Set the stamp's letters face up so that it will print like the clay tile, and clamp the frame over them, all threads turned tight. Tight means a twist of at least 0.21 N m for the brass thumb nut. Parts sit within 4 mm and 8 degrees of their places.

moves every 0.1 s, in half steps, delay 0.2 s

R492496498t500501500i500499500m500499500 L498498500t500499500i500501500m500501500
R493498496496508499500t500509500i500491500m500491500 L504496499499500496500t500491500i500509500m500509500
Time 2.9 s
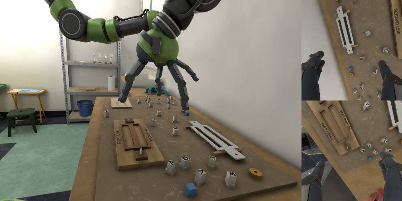C515 R501527335500600500599500489126t500425646i512574647m488574647e441434318 L524527393548588495413548510126t500575645i512426647m488426647e427480404

R496500493490518498500t500512500i500488500m500488500 L517492496498502491500t500488500i500512500m500512500
R500502492480538497500t500511499i500489499m500489499 L530486495501514488500t500489500i500511500m500511500
R505504489472558495500t500510499i500490499m500490499 L542478496504530491500t500489500i500511500m500511500
R505506489468574494500t500511500i500489500m500489500e468590496 L546474497509546496500t500489500i500511500m500511500
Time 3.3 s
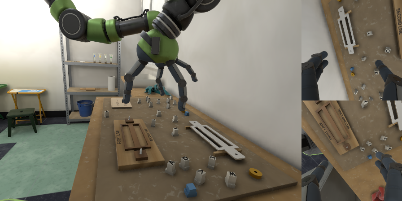C515 R501528334500600495598499480108t500437646i512562647m488562647e441434318 L527526393551586493415551511109t500564646i512438647m488438647e428479404

R501504486471586491500t500512500i500488500m500488500e453622490 L538472497517562506500t500489500i500511500m500511500
R493502486474596487500t500512500i500488500m500488500e444632484 L525472498524576518500t500489500i500511500m500511500
R481496477481596485500t500512500i500488500m500488500 L511472499529578526500t500489500i500511500m500511500
R471488468492588484500t500512500i500488500m500488500 L496472499530572528500t500489500i500511500m500511500
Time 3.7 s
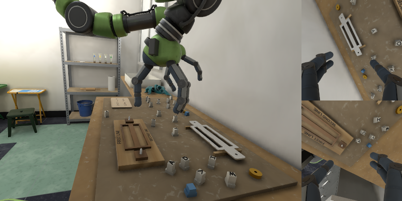C515 R503529332498598478579488439080t500450645i512548647m488548647e434453317 L534523392545588484422547542083t500551646i512451647m488451647e436471403

R461486459498580483500t500512500i500488500m500488500 L484474498530564530500t500489500i500511500m500511500
R453482451504576483500t500512500i500488500m500488500 L478474499530560528500t500489500i500512500m500512500
R434480434507576481500t500512500i500488500m500488500 L473474499530558528500t500488500i500512500m500512500
R413476412511576482500t500512500i500488500m500488500 L467474500532556529500t500488500i500512500m500512500
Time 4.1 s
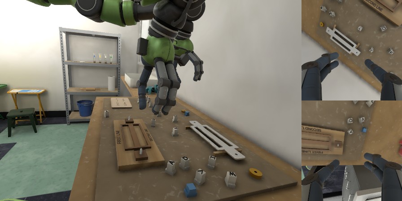C515 R497528326496597476540480410052t500465646i512534647m488534647e421473311 L533519392523596486440526576056t500537646i512464647m488464647e444458399

R391472392513576481500t500512500i500488500m500488500 L463476501528544528500t500487500i500513500m500513500
R374468378515576481500t500504499i500497499m500497499 L459482500520524526500t500497499i500503499m500503499
R359468372515576483500t500503500i500498500m500498500 L465488501512508519500t500491497i500507498m500507498
R350468374514574487500t500504499i500497499m500497499 L475494502t500498499i500502499m500502499
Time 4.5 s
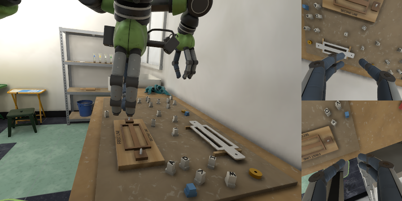C515 R482524310498599485496485401026t500478645i512522646m488522646e399492301 L527515393505600498460504591029t500524646i512477647m488477647e446453394

R345468379511572490500t500510497i500492498m500492498 Lt500492498i500506499m500506499
R341468386510572492500t500501500i500499500m500499500 Lt500489497i500509498m500509498
R342470397510572494500t500504499i500497500m500497500 Lt500500501i500501501m500501501
R347474410509572496500t500496502i500501502m500501502 Lt500500501i500501501m500501501
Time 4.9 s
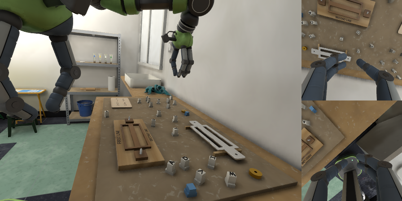C515 R457519289500600493455494411016t500484644i512517645m488517645e374502296 L525515393500600500460500592016t500516643i512483645m488483645e447452394

R367478430509562498500t500502500i500498500m500498500 Lt500506503i500497502m500497502
R397484449506548500500t500497501i500501500m500501500
R434490467504532501500i500501500m500501500
R465494483501518502500 Lt500501500
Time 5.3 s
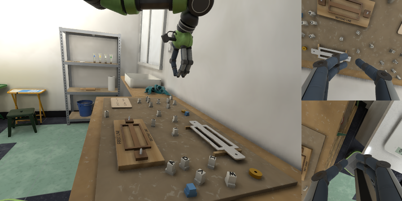C515 R434515277501600500426501433017t500483645i512517646m488517646e355505299 L524515393500600500460500592019t500519645i512482647m488482647e447451394

hold
hold
hold
hold
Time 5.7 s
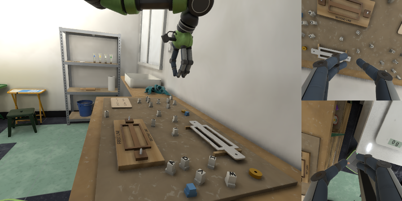C515 R430515275500600500421500439020t500481645i512518646m488518646e352505300 L525515393500600500460500592021t500520645i512482647m488482647e447451394

hold
hold
L493498502
R498498500 L491496502
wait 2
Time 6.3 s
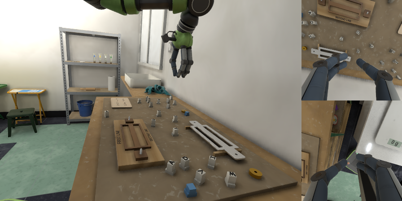C515 R430515274500600500421500439020t500481645i512518646m488518646e352505300 L524515393500600500460500592021t500520645i512482647m488482647e446452394

L495498503
hold
hold
hold
B501505502
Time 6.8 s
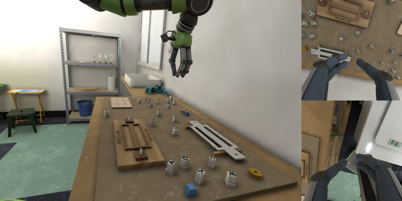C515 R430515274500600500421500439020t500481645i512518646m488518646e352505300 L524515393500600500460500592021t500520645i512482647m488482647e446453394

B503516505
B505530509
B507543514
B509553517
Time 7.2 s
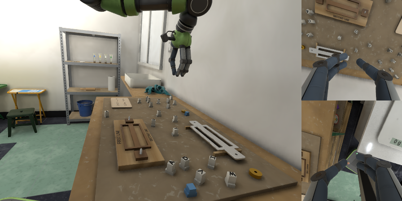C515 R432515280500600501422501438021t500481645i512518646m488518646e355505307 L525514400500600501459500591021t500520645i512482647m488482647e447453402

B510558519
B509558519
B508554518
B507547515
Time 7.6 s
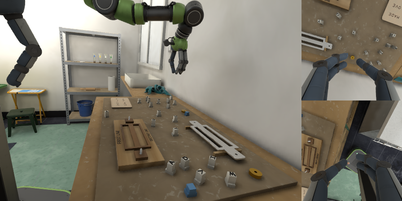C515 R444515313500600500425500433021t500481645i512518646m488518646e364505332 L529515438500600499453501589021t500520645i512482647m488482647e451453432

B506536512
L494494492502500500500 B504523508
L496496493
L496496491
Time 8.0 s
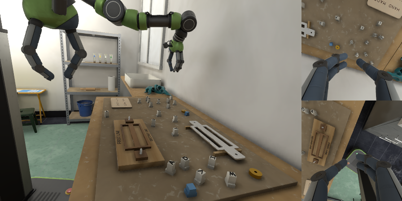C515 R449514333500600500428500431021t500481645i512518646m488518646e370505349 L530515461500600499450501587021t500520645i512482647m488482647e452453452

hold
hold
hold
hold
